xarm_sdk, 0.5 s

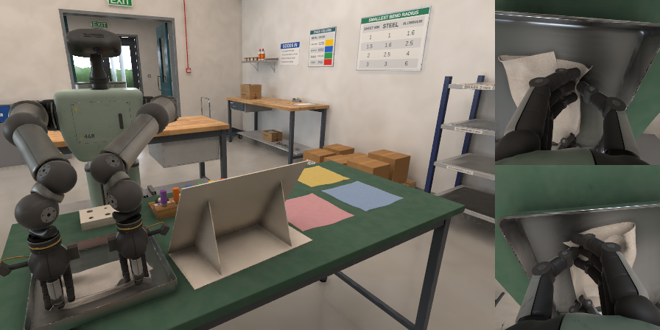R 701 -120 24, -4 0 -100, -99 -14 4, 0, tips 0 -6 145, 23 -1 145, 0 8 148, -23 -1 145. L 683 52 22, -3 0 -100, 99 12 -3, 0, tips 0 7 143, 23 -5 145, 0 -10 146, -23 -5 145. Base. Camera 1412 62 537, -88 37 -30, 38 92 0
right.set_servo_cartesian([701.2, -120.0, 24.1, 177.9, 0.6, -81.9])
right.set_gripper_position(0)
right.move_thumb(0.0, -5.7, 144.6)
right.move_index(23.0, -0.6, 144.5)
right.move_middle(0.0, 7.9, 148.4)
right.move_ring(-23.0, -0.8, 144.6)
left.set_servo_cartesian([683.0, 51.9, 21.9, -178.3, -0.4, 97.1])
left.set_gripper_position(0)
left.move_thumb(0.0, 7.4, 143.1)
left.move_index(23.0, -4.9, 144.9)
left.move_middle(0.0, -10.2, 146.1)
left.move_ring(-23.0, -5.3, 144.8)
base.move(0.0, 0.0, 0.0)

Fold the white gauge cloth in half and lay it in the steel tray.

right.set_servo_cartesian([701.8, -119.9, 26.0, 177.8, 0.6, -81.9])
right.move_thumb(0.0, 10.7, 135.4)
right.move_index(23.0, -6.0, 141.8)
right.move_middle(0.0, -7.0, 141.9)
right.move_ring(-23.0, -5.9, 142.1)
left.set_servo_cartesian([683.3, 52.1, 22.5, -178.2, -0.4, 97.1])
left.move_thumb(0.0, 1.4, 141.1)
left.move_index(23.0, -4.8, 144.9)
left.move_middle(0.0, -5.4, 144.7)
left.move_ring(-23.0, -4.1, 144.3)
base.move(-0.1, -0.2, 0.0)
